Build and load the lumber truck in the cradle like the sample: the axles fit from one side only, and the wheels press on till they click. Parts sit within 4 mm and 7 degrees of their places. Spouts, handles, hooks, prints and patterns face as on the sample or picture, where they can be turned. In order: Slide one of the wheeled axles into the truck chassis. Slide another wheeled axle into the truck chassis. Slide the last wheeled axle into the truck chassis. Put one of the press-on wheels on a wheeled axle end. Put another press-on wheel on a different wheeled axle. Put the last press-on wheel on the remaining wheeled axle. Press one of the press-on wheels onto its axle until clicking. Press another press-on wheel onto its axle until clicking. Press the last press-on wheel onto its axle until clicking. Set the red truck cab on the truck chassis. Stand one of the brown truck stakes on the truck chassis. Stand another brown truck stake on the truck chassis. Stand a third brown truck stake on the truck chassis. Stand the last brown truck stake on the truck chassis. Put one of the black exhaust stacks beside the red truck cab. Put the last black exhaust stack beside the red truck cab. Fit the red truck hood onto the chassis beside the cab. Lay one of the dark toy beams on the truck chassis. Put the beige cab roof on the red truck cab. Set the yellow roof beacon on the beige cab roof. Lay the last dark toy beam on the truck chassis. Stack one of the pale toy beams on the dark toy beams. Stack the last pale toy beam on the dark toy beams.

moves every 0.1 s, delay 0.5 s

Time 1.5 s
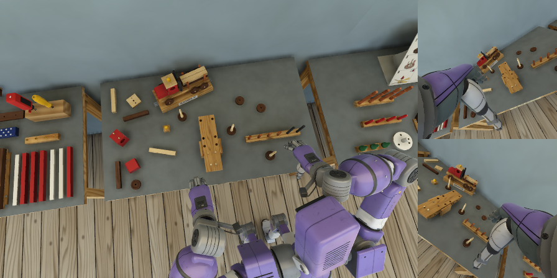C575 R580711287500600500474500597096t515488623i521606624m504606625r487607622e657688278 L500703255500600500526500404096t515512623i521394624m504394625r487393622e482693171

hold
R500497500e497500502 L500497500
R500491499e495500506 L500491499e502490497
R500483499e493496507 L500483499e504481495
R501476499501500500500e492491506 L501476499501500500500e505475495
R500471499e492486503 L501471499e506472496
R500475500e494484501 L500474499e505474497
R500479500e497484500 L499479500e503476497
R500480500e498484500 L500481500e502477497
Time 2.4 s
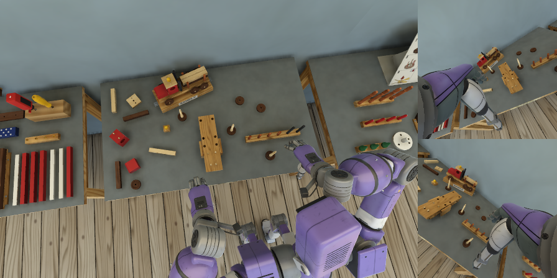C575 R580707287500600500474500597096t515488623i521606624m504606625r487607622e655688280 L500699255500600500526500404096t515512623i521394624m504394625r487393622e483689170

R500479500e498483500 L500479500e503476497
R500479500e498483499 L500478500e503475497
R500481501e498484500 L500480501e502475498
R499486501e500486501 L500486502e500477497
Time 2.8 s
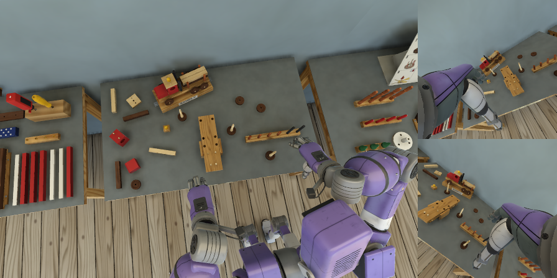C575 R580695287500600501474499597096t515488623i521606624m504606625r487607622e652681281 L500687254500600501526501404096t515512623i521394624m504394625r487393622e485677169

R499495502499500500500e500494502 L499496502499500500500
Re500499501 L499500502
hold
hold
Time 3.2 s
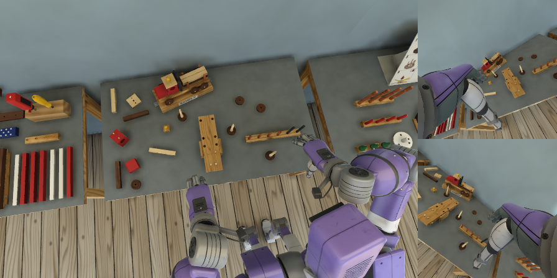C575 R580687287500600501474499596096t515488623i521606624m504606625r487607622e652674280 L500678254500600501526501404096t515512623i521394624m504394625r487393622e487667167

hold
hold
Li499500500m500504500
Li498500500m500524497r500516501
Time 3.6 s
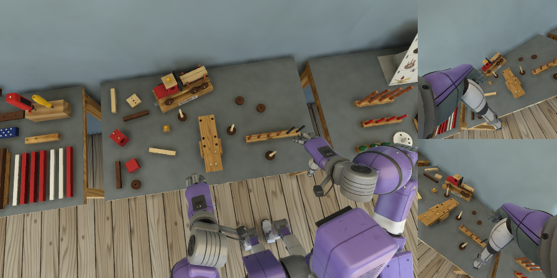C575 R580687287500600500474500596096t515488623i521606624m504606625r487607622e652673281 L500679255500600500526500404096t515512623i521394624m504394625r487393622e486663167

R500500500 Li496500500m501550480r500543492
Li495500500m502554456r502562465
Lm502533457r503547448
Lm501511475
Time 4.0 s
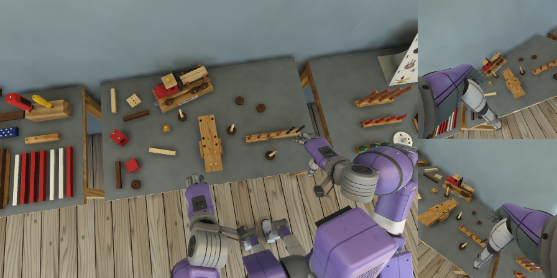C575 R580687287500600500474500596096t515488623i521606624m504606625r487607622e652673281 L500678255500600500526500404096t515512623i521394624m504397625r487394622e487663167

Lm500502493r501503481
Lm500501495r500499492
hold
hold
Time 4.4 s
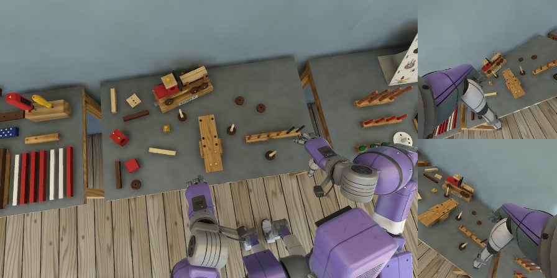C575 R580687287500600500474500596096t515488623i521606624m504606625r487607622e652673281 L500678255500600500526500404072t515512623i516396624m506454585r489458588e487663167

R498502499498500502500
R496504497495500504500
R494507494491499507500e505506502
R492509492488499510500e508509503
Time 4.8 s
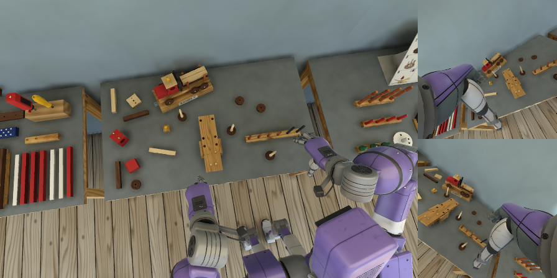C575 R580687287500600500474500596096t515488623i521606624m504606625r487607622e652673281 L500678255500600500526500404071t515512623i515396624m506456575r490460566e487663167

R490509489485500512500e509512504
R488509486481501515500e510514504
R486508482476502517500e512516504
R486505480472503519500e514519504
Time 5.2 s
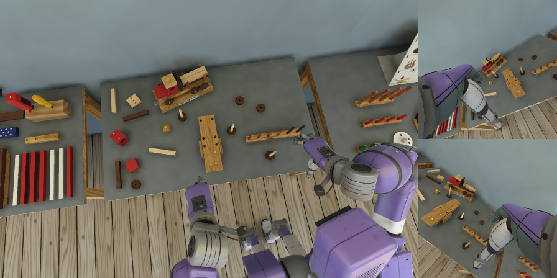C575 R578688286494600493473505596096t515488623i521606624m504606625r487607622e652674282 L500678255500600500526500404071t515512623i515396624m506456574r490460566e487663167

R486499478468505520500e517520503
R487492477464507521500e519522502
R489484478459509522500e518523501
R491476481453511522500e521526500
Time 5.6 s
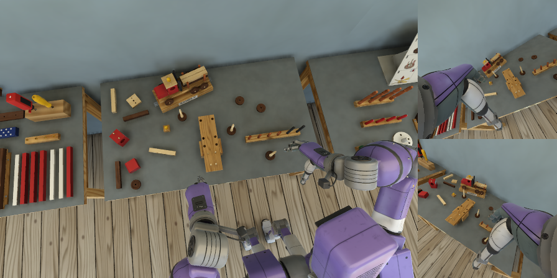C575 R573692279475591467471525592096t515488623i521606624m504606625r487607622e657680283 L500678255500600500526500404071t515512623i515396624m506456574r490460566e487663167

R496467489448512521500e522526498
R500460499444514520500e523527496
R506456512439515519500e524530494
R512453527434515519500e525528491
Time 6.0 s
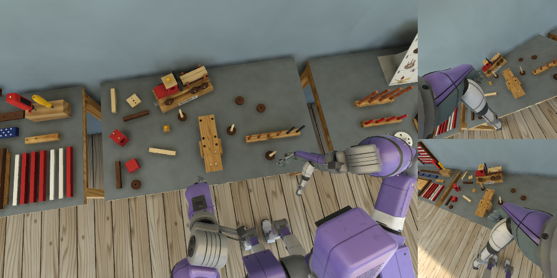C575 R566688268448553433467560573096t515488623i521606624m504606625r487607622e663689284 L500678255500600500526500404071t515512623i515396624m506456574r490460566e487664167

R519456545430515518500e527527488
R526465561427515516500e526525486 L500501500
R534478575424514516500e527525483
R540495584422514517500e528523480
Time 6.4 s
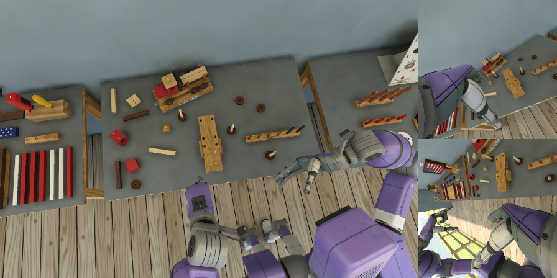C575 R566666268428468439452587510096t515488623i521606624m504606625r487607622e673700283 L500678255500600500526500404071t515512623i515396624m506456574r490460566e487664167

R546515590421513518500e526520479
R552536589421513519500
R555553581424515520500
R557559568432518520500
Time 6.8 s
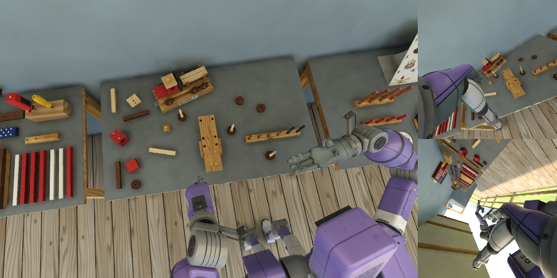C575 R575652293433426506433556450096t515488623i521606624m504606625r487607622e684710277 L500678255500600500526500404071t515512623i515396624m506456574r490460566e486664167

R557555552442522519500
R557550539451524517500e514498484
R559549528456526516500e514494484
R561549518459528517500e513493485
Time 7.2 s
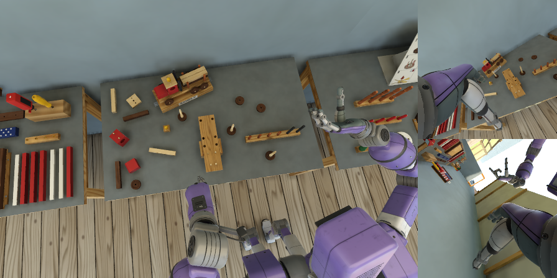C575 R596666332458469585419471449096t515488623i521606624m504606625r487607622e695716268 L500678255500600500526500404071t515512623i515396624m506456574r490460566e486664167

R559549506463529516500
R559551499464528513500
R553551495465522506500
R539545493468511500500
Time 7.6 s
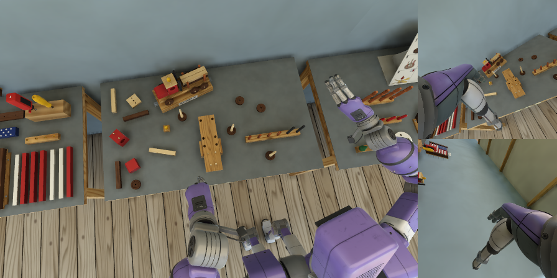C575 R621691351489534594426434515096t515488623i521606624m504606625r487607622e701716261 L500678255500600500526500404071t515512623i515396624m506456574r490460566e486663167

R526537490472502497500
R518531488475496497500
R512525486478493499500
R509520484481492501500
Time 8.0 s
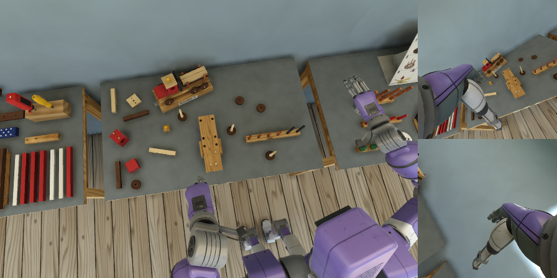C575 R648716350511580559455451575096t515488623i521606624m504606625r487607622e706714255 L500678255500600500526500404071t515512623i515396624m506456574r490460566e487664167

R506515483483491502500
R504512483485491502500
R502508485487491503500
R502505487489492504500
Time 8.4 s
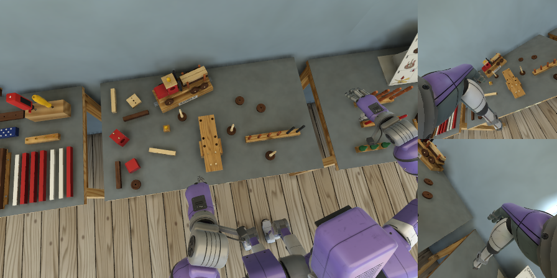C575 R655730344512595529449481584096t515488623i521606624m504606625r487607622e706713255 L500678255500600500526500404071t515512623i515396624m506456574r490460566e487664167

R501503489491492504500
R500502490494493503500
R499501492495495502500
R500500495497496502500
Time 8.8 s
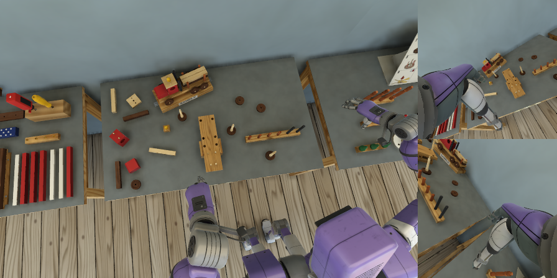C575 R657734337507599512440495580096t515488623i521606624m504606625r487607622e706713254 L500678255500600500526500404071t515512623i515396624m506456574r490460566e487664167

R500500497498498501500
R500500499499499501500
R500500500
hold
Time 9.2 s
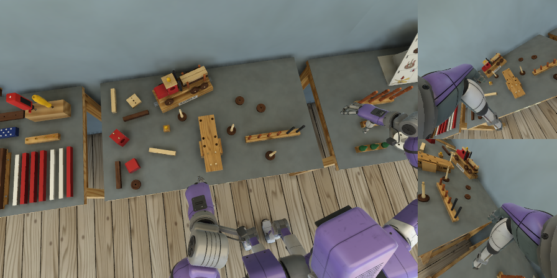C575 R657735332501600502432500574096t515488623i521606624m504606625r487607622e706713254 L500678255500600500526500404071t515512623i515396624m506456574r490460566e487664167

hold
hold
L499501500
L496503500501498498500
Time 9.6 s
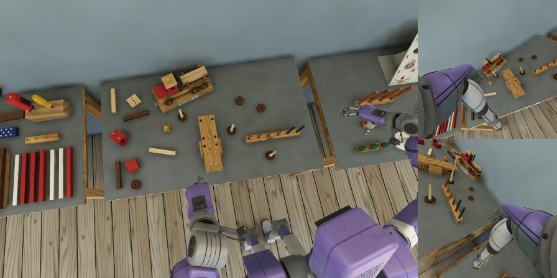C575 R657735331500600500430500572096t515488623i521606624m504606625r487607622e706713254 L500678255500600500526500404071t515512623i515396624m506456574r490460566e487664167

L491506500501496496500
L485511500502494494500e493512495
L481516500502492492500e491517493
L479522501503491489500e488523493
L478528503503490487500e486529495
L478534506503489485500e485533497
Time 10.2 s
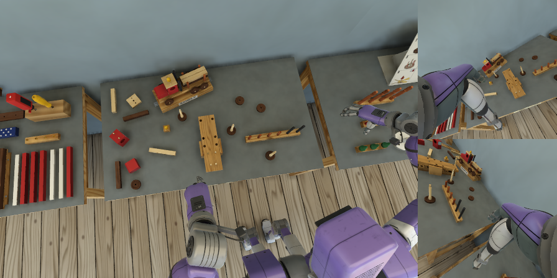C575 R657735331500600500430500572096t515488623i521606624m504606625r487607622e706713254 L498679255503600501529500404071t515512623i515396624m506456574r490460566e485665167

L481540509502489483500e484538500
L487544513502490482500e484541504
L495549518501491482500
L504550524501493482500e487544514
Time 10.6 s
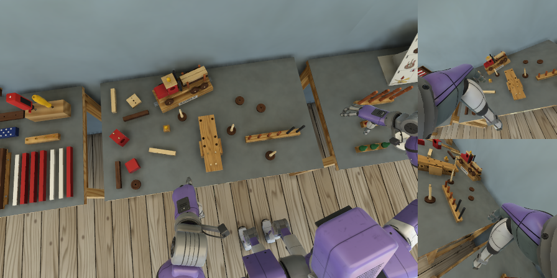C575 R657735331500600500430500572096t515488623i521606624m504606625r487607622e706713254 L489690256520598507543498410071t515512623i515396624m506456574r490460566e481675164

L514547530502496482500e488544521
L524541537504500482500e490545528
Re499501500 L534532544507504484500e492540535
L543525547508506487500e497534540
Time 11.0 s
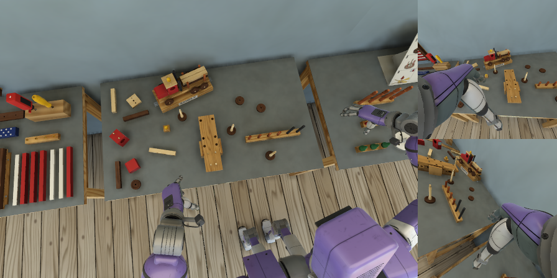C575 R657735331500600500430500572096t515488623i521606624m504606625r487607622e706713254 L486709262543589514553488416071t515512623i515396624m506456574r490460566e474692165

L552518547509508489500e500527543
L561513546509510490500e503521547
L565508541508511492500e506514548
L568504535508512494500e508508547
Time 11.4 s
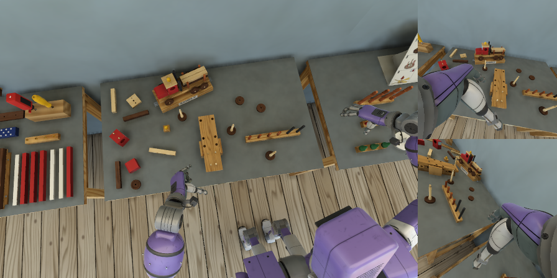C575 R657735331500600500430500572096t515488623i521606624m504606625r487607622e706713254 L496723277562576518549481415071t515512623i515396624m506456574r490460566e470710177

L570502529507512496500e510502546
L567501522506512498500e511497542
L562500516506511499500e513493539
L557501510506511500500e513491534
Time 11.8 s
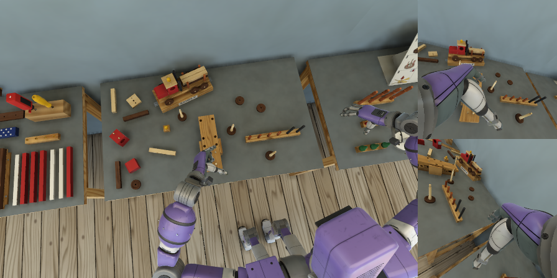C575 R657735331500600500430500572096t515488623i521606624m504606625r487607622e706713254 L520728296575565516533485407071t515512623i515396624m506456574r490460566e471720197

L548501506505509501500e512489528
L541501503504508502500e511489524
L531501501503506502500e510491519
L523502500502505502500e507493513
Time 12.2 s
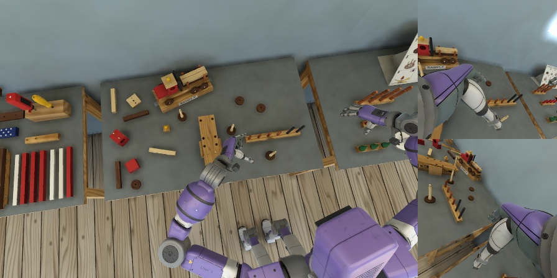C575 R657735332500600500430500572096t515488623i521606624m504606625r487607622e706713255 L549729306579560508516493402071t515512623i515396624m506456574r490460566e476719216

L515501500501503501500e505495509
L507501500e502497504
hold
hold
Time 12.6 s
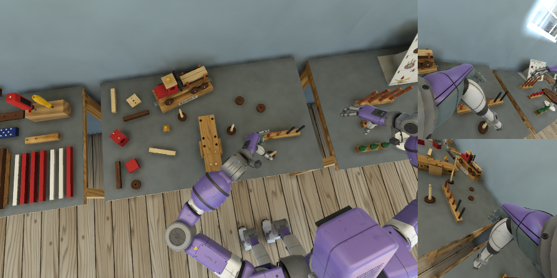C575 R657735331500600500430500572096t515488623i521606624m504606625r487607622e706713255 L567730307578562502504499400071t515512623i515396624m506456574r490460566e480715226

hold
hold
L499514500501501500500t500495501i500505501
L499529500t500489501i500511501
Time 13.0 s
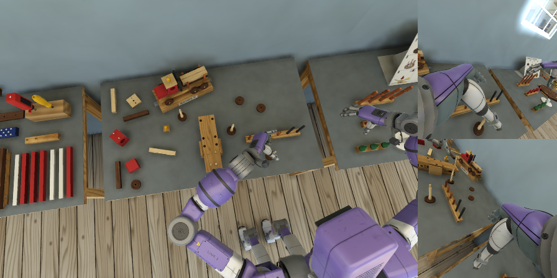C575 R657735332500600500430500572096t515488623i521606624m504606625r487607622e706713255 L571730307578563501501500400071t515512623i515396624m506456574r490460566e482713229

L499543500t500487501i500511500
L500549500t500487500i500507499
L500552500t500496500i500500499e502521497
L500553500t500484500i500514500m500500499r500500499
L500553500t500497500i500503500m501500500r500501500
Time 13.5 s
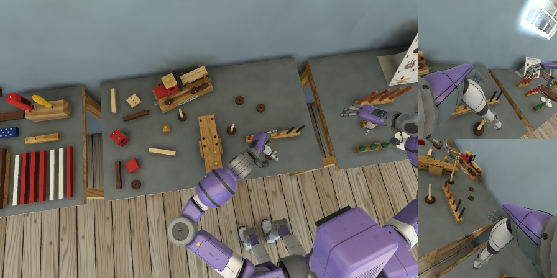C575 R657735331500600500430500572096t515488623i521606624m504606625r487607622e706713255 L571736307578563500500500400062t515507624i515403626m506456574r490460566e482716228

L500551500t500491500i500508500m500500499r500501500
L500548500t500504500i500497500m500500501r500500501
L500544500t500503500
L500535500e506511501
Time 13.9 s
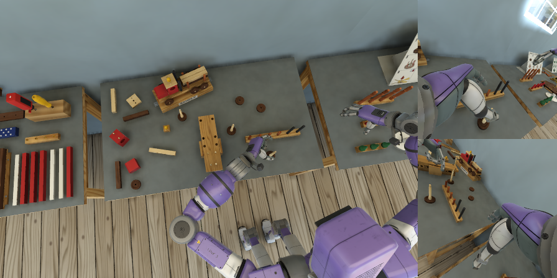C575 R657735331500600500430500572096t515488623i521606624m504606625r487607622e706714255 L570757307578563500500500400045t515494625i515412625m506456574r490460566e482726227

L499524501e505506502
L499512501
hold
hold
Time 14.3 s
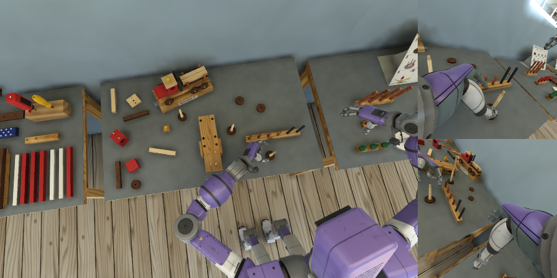C575 R657735331500600500430500572096t515488623i521606624m504606625r487607622e706714255 L571775307578563500500500400038t515490625i515416626m506456574r490460566e485736226

hold
hold
hold
hold
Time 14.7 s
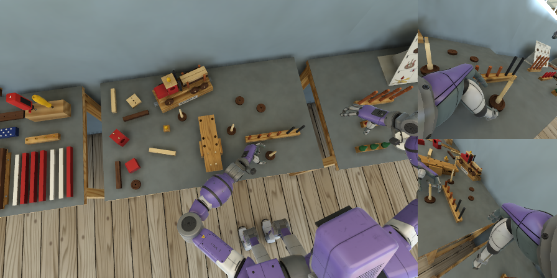C575 R657735331500600500430500572096t515488623i521606624m504606625r487607622e706713254 L571784307578563500500500400042t515492625i515415626m506456575r490460566e487737227

L507504500
L514509500
L517513499
L515512500
L513510500499499500500
L511508500
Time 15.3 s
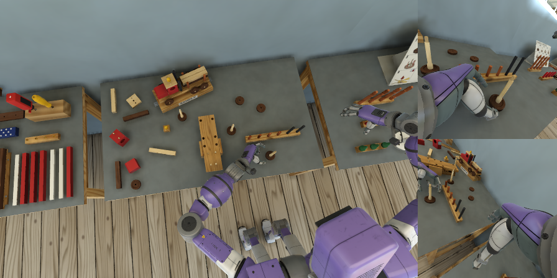C575 R657735331500600500430500572096t515488623i521606624m504606625r487607622e706713254 L571784307578563500500500400042t515492625i515415626m506456575r490460566e487738227

L506506500
L502502500
hold
hold
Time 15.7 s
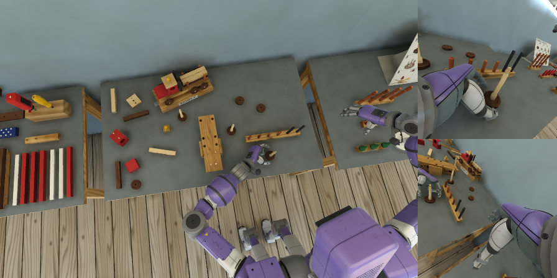C575 R657735331500600500430500572096t515488623i521606624m504606625r487607622e706713254 L578789307578563500500500400042t515492625i515415626m506456575r490460566e492744228

Lt500495500i500504500
hold
Li500504500
Lt500497500i500505500
Lt500497500i500505500
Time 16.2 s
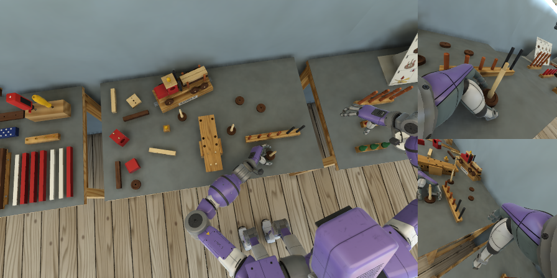C575 R657735331500600500430500572096t515488623i521606624m504606625r487607622e706713254 L579791307578563500501499400042t515492625i515415626m506456575r490460566e493746228

Lt500497500i500505500
Lt500496500i500505500
Lt500496500i500505500
Lt500499500i500502500
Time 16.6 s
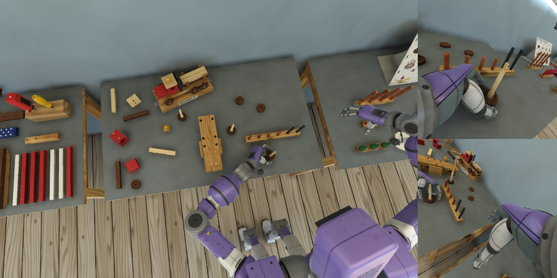C575 R657735331500600500430500572096t515488623i521606624m504606625r487607622e706713254 L579791307578563500501499400034t515487625i515420626m506456575r490460566e493746228

Lt500493499i500508499m500500498r500500498
Lt501486498i501514497m500500497r500500497
Lt501482497i502517496m500500497r500500497
L500493500t501483497m500500497r500500497
L500480500t501481496i502518496m500500497r500500497
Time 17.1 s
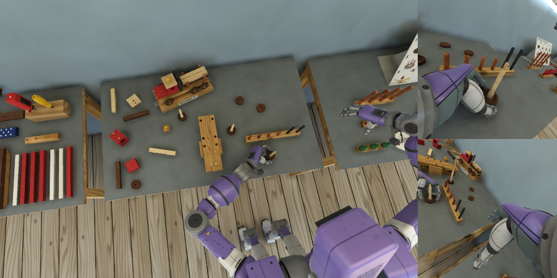C575 R657735331500600500430500572096t515488623i521606624m504606625r487607622e706713254 L579791307578563500501499400029t515484625i515425626m506456574r490460566e493746228

L496466500500500502500m500500497r500500497
L490455499500501504500m500500497r500500497e485473502
L483450497499501507500e482464502
L478448497499500509500m500500497r500499497e482461500
L475449497499500510500
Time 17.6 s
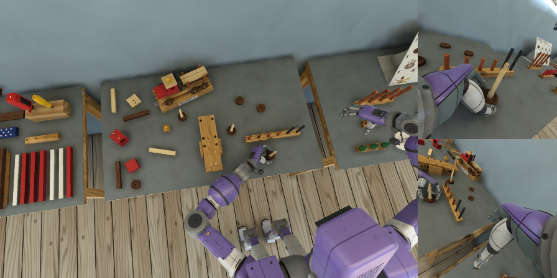C575 R657735332500600500430500572096t515488623i521606624m504606625r487607622e706713254 L579787307578563500501499400027t515483624i515426625m506456570r490460562e492745228

L472449497498500511500t501482497m500500497
L468455495498501513500r500499499
L460463495498501516500
L454475494497500519500m500499498r500499499
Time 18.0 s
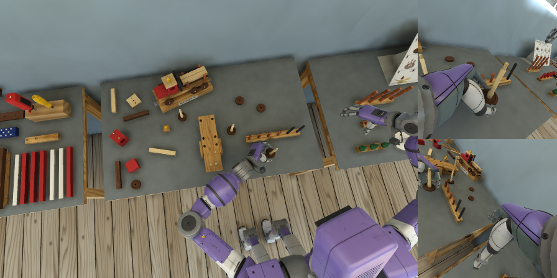C575 R657735332500600500430500572096t515488623i521606624m504606625r487607622e706714255 L571765306570571500501499400027t515483624i515426625m506456566r490459558e485732228

L452487494497500520500e492476489
L452495494497500520500e492480487
L451498495497500520500
L452499495497500520500
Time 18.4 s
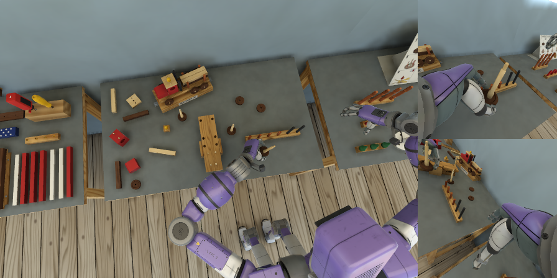C575 R657735331500600500430500572096t515488623i521606624m504606625r487607622e706714255 L556748304554584498501496400027t515483624i515427625m506456564r490458557e480718225

L451499494497500520500
L451499494498500520500
L452500494498500520500
L453500494497500521500e497491492
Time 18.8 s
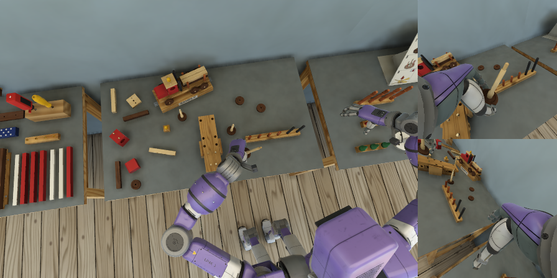C575 R657735331500600500430500572096t515488623i521606624m504606625r487607622e706713254 L535746301529596494503492400027t515483624i515427625m506455562r490458556e477709220

L451500494497500521500e497491491
L452501495497500520500
L451503494497500520500
L452509494498500520500
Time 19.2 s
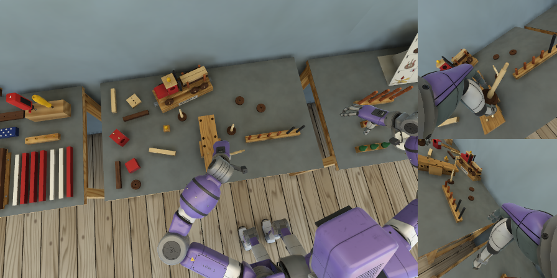C575 R657735331500600500430500572096t515488623i521606624m504606625r487607622e706713254 L513746298501599490506490401027t515483624i515427625m506455562r490458556e475707215

L455519494498500519500
L459532495498500517500
L465542496498500515500
L472548497499500512500e499513497
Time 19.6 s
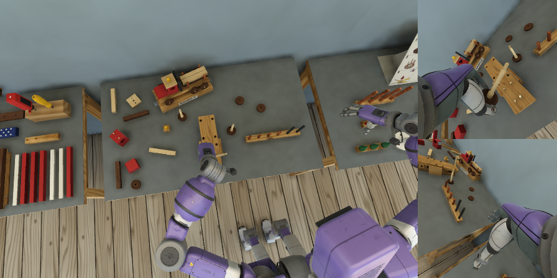C575 R657735331500600500430500572096t515488623i521606624m504606625r487607622e706713254 L492747295472595486509488401027t515483624i515426625m506455562r490458556e473704212

L475553497499500511500e500514500
L481550497499500509500
L490547498499500508500
L501536500500500507500
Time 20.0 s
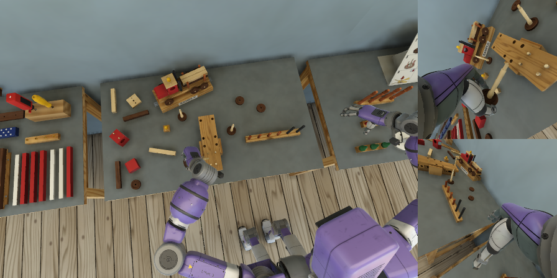C575 R657735331500600500430500572096t515488623i521606624m504606625r487607622e706713254 L476758293453587483512487402027t515483624i515426625m506455562r490458556e472709208

L513519502
L515504503
L509500501
hold
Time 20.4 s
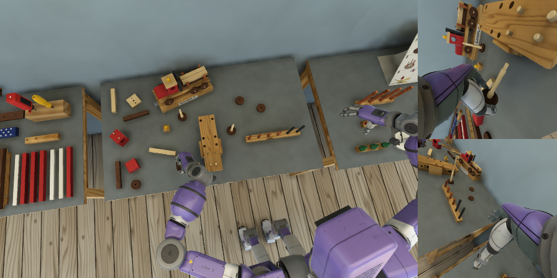C575 R657735331500600500430500572096t515488623i521606624m504606625r487607622e706714255 L467778292442579481514487402027t515483624i515426625m506455562r490458556e473715209

L500500500
hold
hold
hold
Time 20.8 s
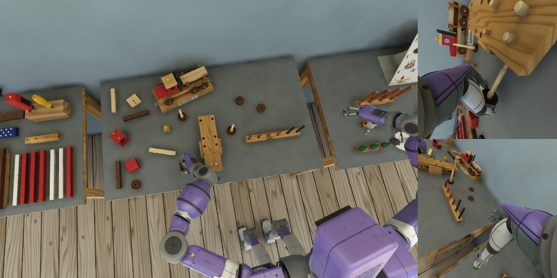C575 R657735332500600500430500572096t515488623i521606624m504606625r487607622e706714255 L472783292439577481514487402027t515483624i515427625m506455562r490458556e474718213

hold
L501499500
L504499500500498500500
L506499501
L506500501
L505500501
L505500501
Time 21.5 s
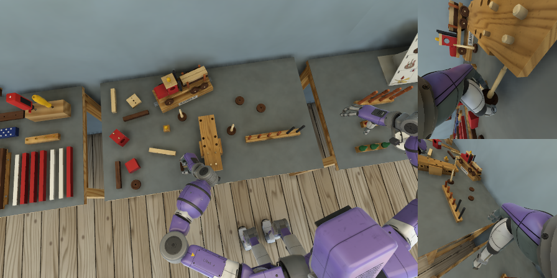C575 R657735331500600500430500572096t515488623i521606624m504606625r487607622e706714255 L472783292439577481514487402027t515483624i515427625m506455562r490458556e474718213

L506500501
L506500501
L506500501
L506500501
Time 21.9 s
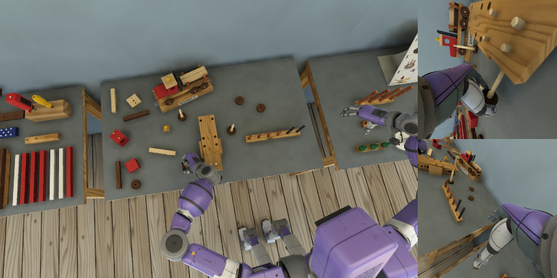C575 R657735331500600500430500572096t515488623i521606624m504606625r487607622e706714255 L475783293439577480516487402027t515483624i515426625m506455562r490458556e475718214

L506500500
L506500500e502497505
L506500501
L506500502500499500500
